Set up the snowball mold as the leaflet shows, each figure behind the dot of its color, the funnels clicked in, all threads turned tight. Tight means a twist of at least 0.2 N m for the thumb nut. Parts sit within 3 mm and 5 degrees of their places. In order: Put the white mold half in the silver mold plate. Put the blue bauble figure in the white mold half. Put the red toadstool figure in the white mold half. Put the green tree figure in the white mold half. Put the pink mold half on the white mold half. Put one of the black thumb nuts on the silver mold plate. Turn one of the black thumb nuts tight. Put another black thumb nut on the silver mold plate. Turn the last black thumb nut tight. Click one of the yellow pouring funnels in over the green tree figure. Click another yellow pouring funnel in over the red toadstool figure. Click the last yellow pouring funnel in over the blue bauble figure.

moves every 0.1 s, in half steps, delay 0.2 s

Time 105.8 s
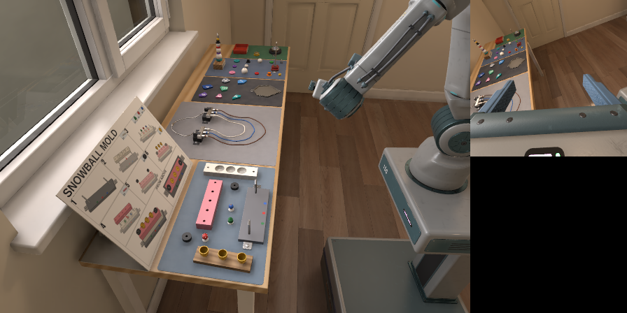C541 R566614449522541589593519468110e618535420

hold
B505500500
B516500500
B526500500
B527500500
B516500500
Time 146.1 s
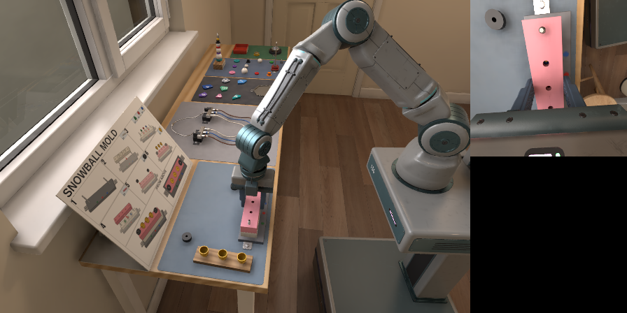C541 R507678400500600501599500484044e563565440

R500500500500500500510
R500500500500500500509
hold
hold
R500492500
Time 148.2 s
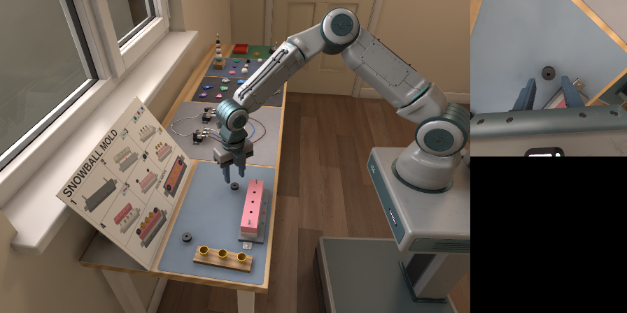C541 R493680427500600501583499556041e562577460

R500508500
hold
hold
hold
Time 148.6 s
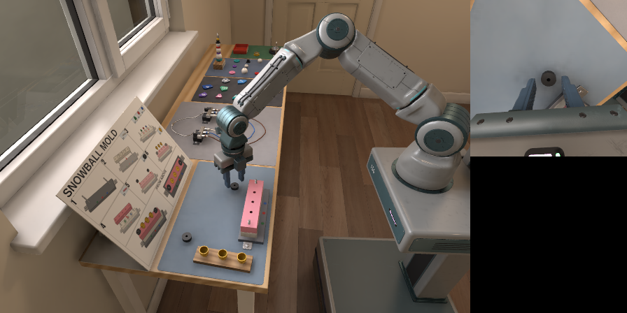C541 R494682427500600501583499556041e561579461

R500510500
R500522500
R500526500
R500524500
R500514500
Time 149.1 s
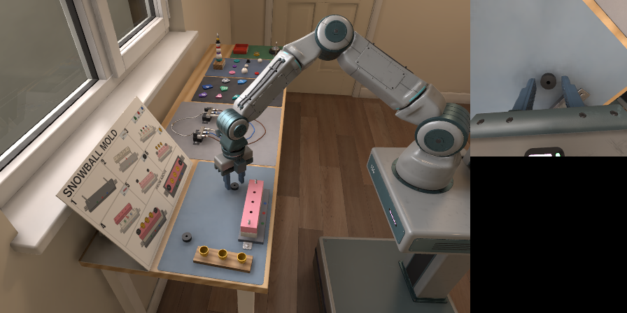C541 R493686427500600501583499556041e560581461

hold
R500500500
hold
R500500500500500500472
hold
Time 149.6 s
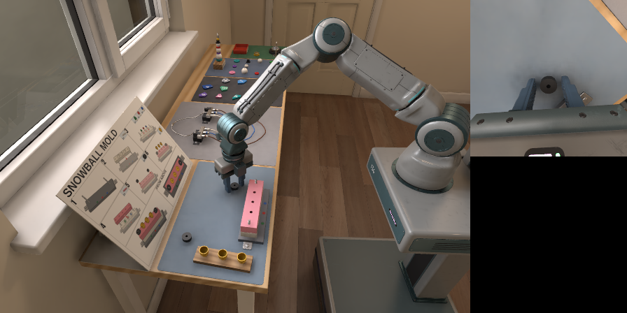C541 R493687427500600501583499556041e559582461

hold
hold
R500498500
R500484500
R500470500500496500500
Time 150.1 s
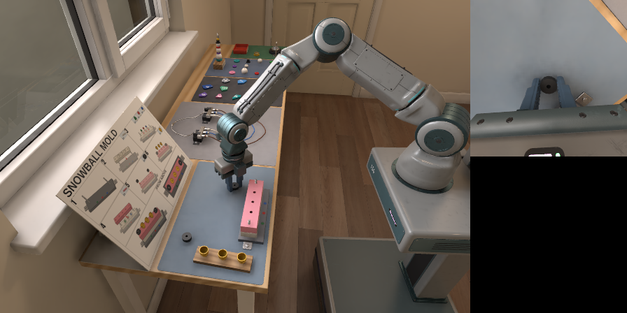C541 R493687427500600501583499556026e559582461

R500464500500484500500
R500464500500472500500
R502466499500466500500
R504466499502464499500
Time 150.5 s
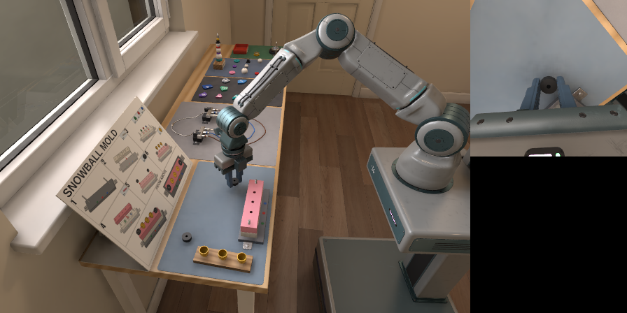C541 R493680426500600501576500565026e562579461

R505466496500464500500
R505466496499464498500
R508468497499464498500e511498514
R509470496500464500500
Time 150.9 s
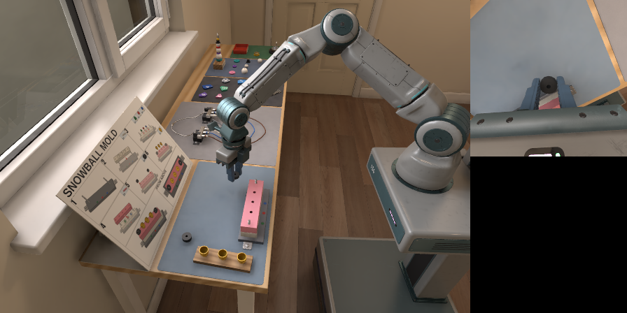C541 R494673426500600501556499583026e564577463

R515472494500464500500
R518472491500464500500
R522478489500464500500
R526484488500464500500
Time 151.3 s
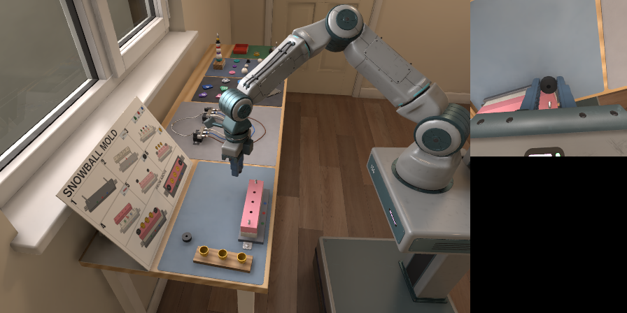C541 R497667424500600501531499595026e567575465

R530492487502464499500
R532498486502464499500
R529500485499466498500
R529500485499466498500
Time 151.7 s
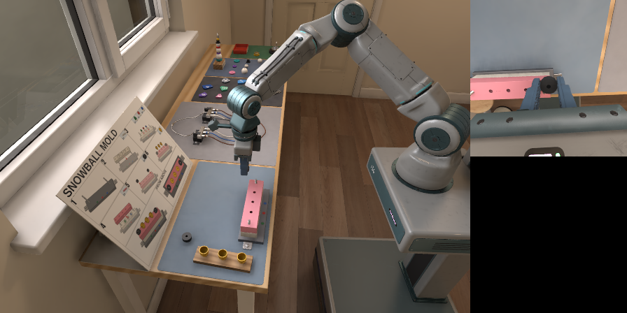C541 R503665422500600502504498600026e570573467

R529504485500464500500e508504514
R528508487500466500500
R518514494499480498500
R506518498
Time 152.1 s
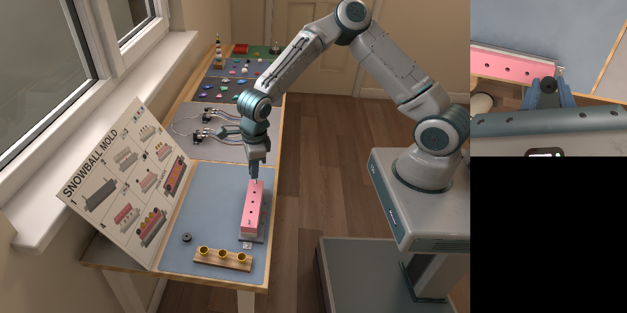C541 R509666419500600501479499598026e572573469

R500514500
R500506500500500500500
hold
hold
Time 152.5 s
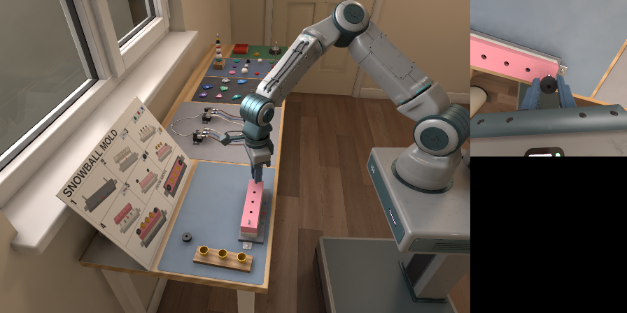C541 R510668418501600501476499597026e571574470

R497502500
R497504500
R497506500
R500506500
R500508500
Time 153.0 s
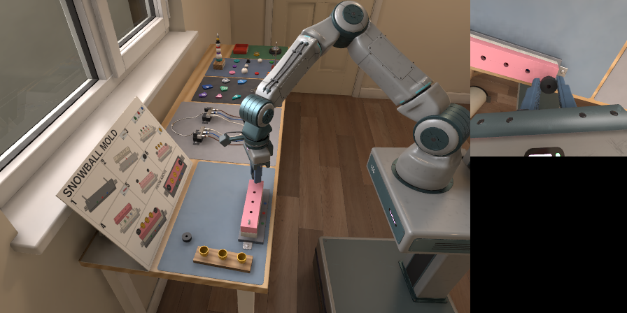C541 R510669418501600501476499597026e571575470

R500512500501498502500
R500516500
R501520502500500500500
hold
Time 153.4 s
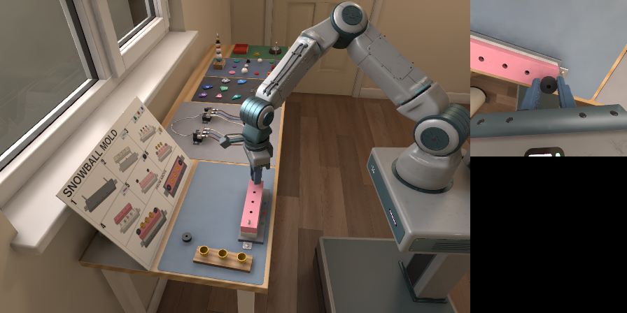C541 R510671418500600502475499597026e570575469

R500502500498500501500
hold
hold
R500502500500546500500
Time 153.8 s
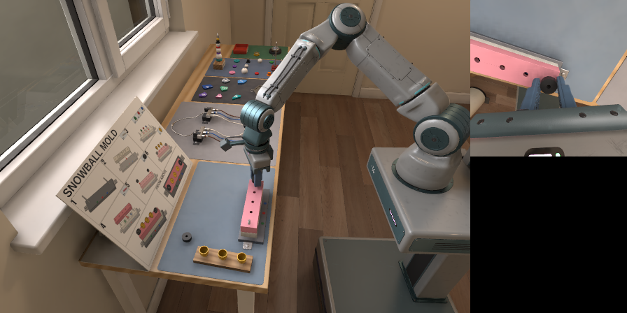C541 R510673418500600501475499597026e570576470

R500502500500594500500e502474476
R499502498500612500500
R499502498500612500500
R499502498500612500500
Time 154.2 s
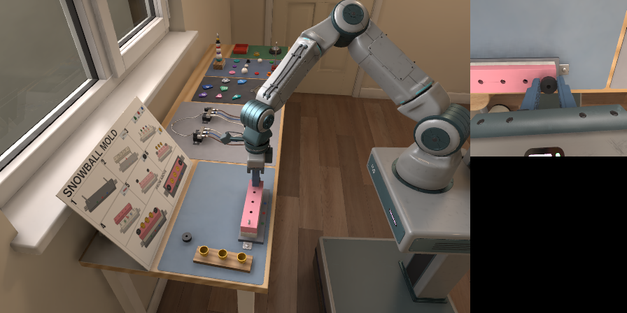C541 R510673419500600501529499596026e570572466

R499502498500612500500e503472465
R499502498500612500500
R499502498501612502500
R499502498501612502500
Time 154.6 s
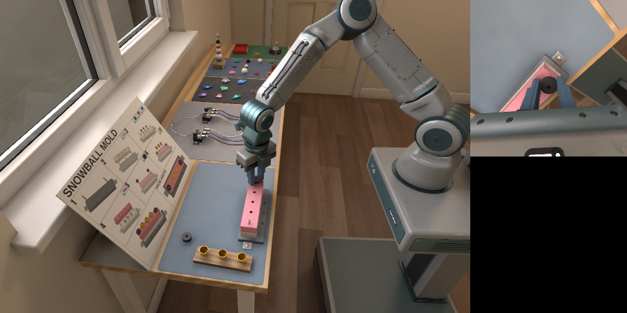C541 R510673419501600501590499543026e571565458

R498502497500612500500e501478462
R498502497500612500500
R498504497498612501500
R498504497498612501500
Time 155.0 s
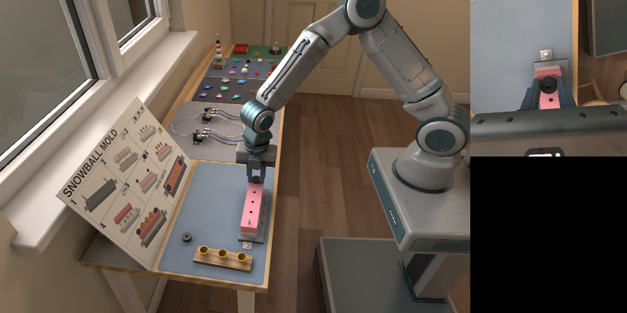C541 R510673419501600501592500462026e572560449

R498504497500612500500
R498504497500612500500e500488460
R498504497500612500500
R498504497500612500500
